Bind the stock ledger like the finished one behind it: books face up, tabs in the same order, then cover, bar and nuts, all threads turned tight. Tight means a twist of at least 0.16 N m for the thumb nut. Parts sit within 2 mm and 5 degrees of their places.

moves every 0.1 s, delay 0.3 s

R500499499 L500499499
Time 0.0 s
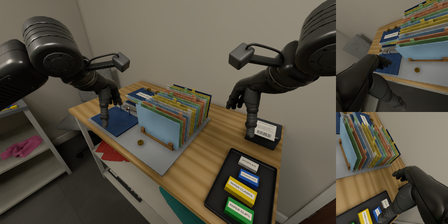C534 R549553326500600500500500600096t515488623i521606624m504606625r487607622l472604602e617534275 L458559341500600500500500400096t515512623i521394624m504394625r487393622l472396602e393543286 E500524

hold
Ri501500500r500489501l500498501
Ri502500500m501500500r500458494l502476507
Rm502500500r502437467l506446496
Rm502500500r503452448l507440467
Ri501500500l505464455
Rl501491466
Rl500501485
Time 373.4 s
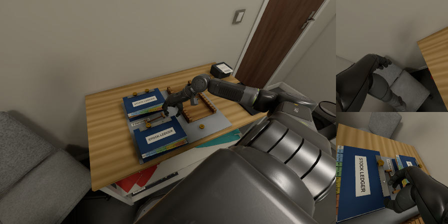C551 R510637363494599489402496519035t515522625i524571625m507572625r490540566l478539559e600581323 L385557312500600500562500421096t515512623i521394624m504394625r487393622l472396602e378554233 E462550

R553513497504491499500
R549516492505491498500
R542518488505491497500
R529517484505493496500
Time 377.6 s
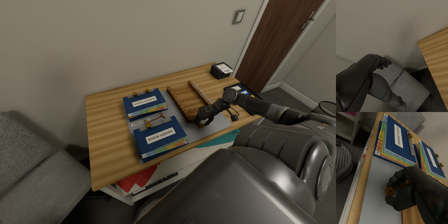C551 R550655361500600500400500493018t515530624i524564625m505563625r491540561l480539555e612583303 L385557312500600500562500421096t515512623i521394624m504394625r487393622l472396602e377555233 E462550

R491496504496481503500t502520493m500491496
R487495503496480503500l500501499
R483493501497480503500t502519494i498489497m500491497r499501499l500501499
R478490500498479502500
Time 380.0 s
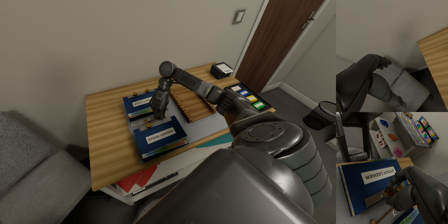C551 R494636360500600500455500410019t514530624i523564625m507563625r490543556l478542551e562595339 L385557312500600500562500421096t515512623i521394624m504394625r487393622l472396602e378554233 E462550

R501513501498500499500
R501511500
R500510499
R500507499
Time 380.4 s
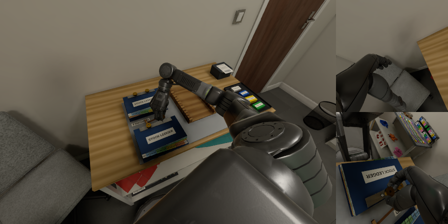C551 R495639361501600498455499410019t514530624i523564625m507563625r490543556l478542551e561596339 L385557312500600500562500421096t515512623i521394624m504394625r487393622l472396602e378554233 E462550

R500504499
R500502499500500500500
hold
R500500499
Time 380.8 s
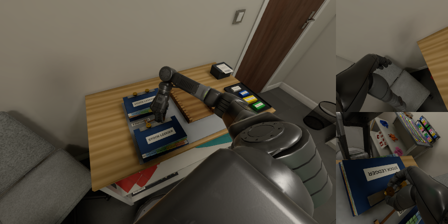C551 R495643361501600498455498410019t514530624i523564625m507563625r490543556l478542551e561597338 L385557312500600500562500421096t515512623i521394624m504394625r487393622l472396602e378554233 E462550

R500500498
R501500498
R501500499
hold
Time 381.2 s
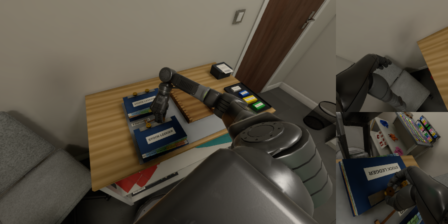C551 R495644361501600497455498410019t514530624i523564625m507563625r490543556l478542551e561597338 L385557312500600500562500421096t515512623i521394624m504394625r487393622l472396602e378554233 E462550

R500499500
R500499499
hold
hold
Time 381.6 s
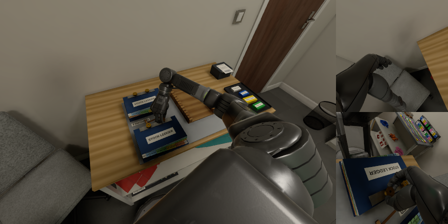C551 R495645361501600497455498410019t514530624i523564625m507563625r490543556l478542551e561598338 L385557312500600500562500421096t515512623i521394624m504394625r487393622l472396602e378554233 E462550

R500499499
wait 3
R501500498501500501500
R501501498503500501500
R501502498
R500502499501504500500
R500501499500521500500
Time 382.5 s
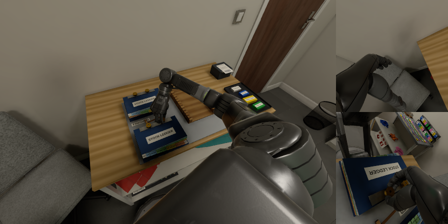C551 R495645361501600498456498410019t514530624i523564625m507563625r490543556l478542551e561598338 L385557312500600500562500421096t515512623i521394624m504394625r487393622l472396602e378554233 E462550

R501501500500540500500
R501501500500552500500
R502501500500556500500
R502500500501557500500t503522493i498487496m499490497
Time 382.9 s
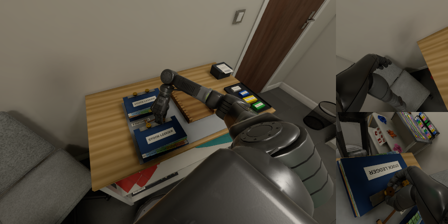C551 R495646361500600500441500419019t514530624i523564625m507563625r490543556l478542551e568599335 L385557312500600500562500421096t515512623i521394624m504394625r487393622l472396602e378554233 E462550

R502501501501557500500
R501500500501555500500e527503476
R501501500500554500500e515515474
R502501500500554500500
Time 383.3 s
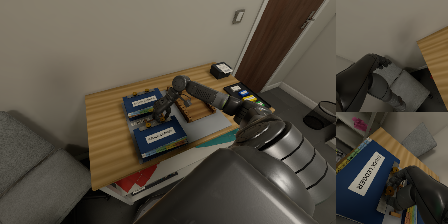C550 R495646361501600500402501481018t514530624i523564625m506563625r490543556l478542551e584598327 L385557312500600500562500421096t515512623i521394624m504394625r487393622l472396602e378554233 E462550

R502501500501556500500t503520493i499488496m500491496e490535471
R502501500501557500500
R502501500501557500500t502519494m500492497
R502500500500557499500
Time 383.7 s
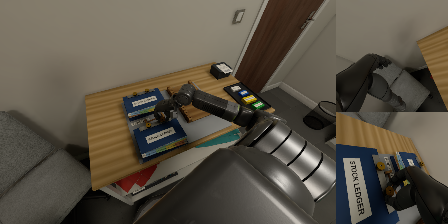C550 R495646361500600499409501543018t515530624i523564625m506563625r490543556l478542551e587602320 L385557312500600500562500421096t515512623i521394624m504394625r487393622l472396602e378555233 E462550

R502500500500557499500
R502500500500557499500
R502500499501554499500t502516495i498491497m500494497
R501500499500535499500t501506498i499497499m500498499
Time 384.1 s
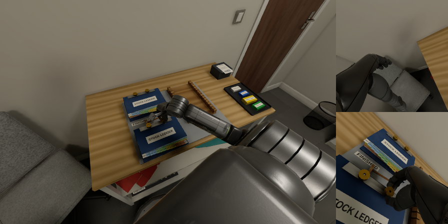C550 R495646361499600500463500593018t515530624i525564625m506563625r490543556l478542551e575619309 L385557312500600500562500421096t515512623i521394624m504394625r487393622l472396602e378554233 E462550

R501499499500509499500t499500500i500501500m500501500
R501499500500478499500t500499500i500501500m500501500
R502499500500455500500t500499500i500502500m500502500e551483510
R502499500500442500500t500498500i500502500m500502500
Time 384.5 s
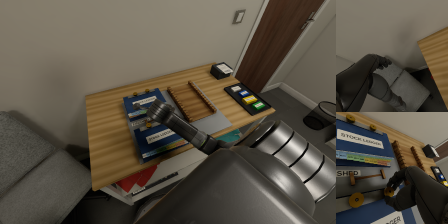C550 R496646361499600500529500596019t515529624i525564625m507563625r490543556l478542551e554628304 L385557312500600500562500421096t515512623i521394624m504394625r487393622l472396602e379554233 E462550

R501499499500438500500t500498500i500502500m500503500
R499499499500438501500i500502500m500502500
R499498499500439501500i500501500
R499497499499441501500
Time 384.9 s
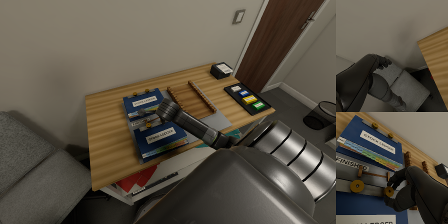C550 R496646361501600500482500598025t515526624i525567625m507565625r490543556l478542551e569622307 L385557312500600500562500421096t515512623i521394624m504394625r487393622l472396602e378554233 E462550

R499497499499445502500i500499500
R499497499499447502500e505464530
R500498500500449502500e495470530
R500497500500448501500
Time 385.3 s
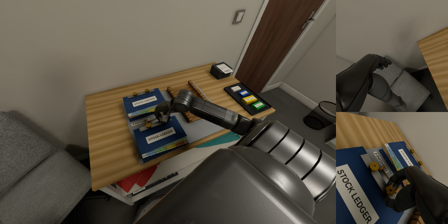C551 R495646361502600500416502554028t515525624i525569625m507567625r490543556l478542551e586605317 L385557312500600500562500421096t515512623i521394624m504394625r487393622l472396602e378554233 E462550

R500498500499444501500m500499500
R499498498499441501500
R499498499500438501500
R499498498500438500500
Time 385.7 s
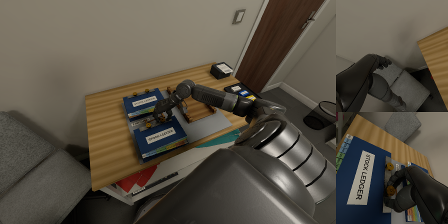C551 R496646361501600501401501487028t515525624i525569626m506568625r490543556l478542551e585594329 L385557312500600500562500421096t515512623i521394624m504394625r487393622l472396602e378554233 E462550

R500498498500438500500
R500498499500444500500t500503500i499496500r500497510l501497509e454490519
R500498499500468500500t500505500i499495500m500501500
R501498499501496499500m500501500
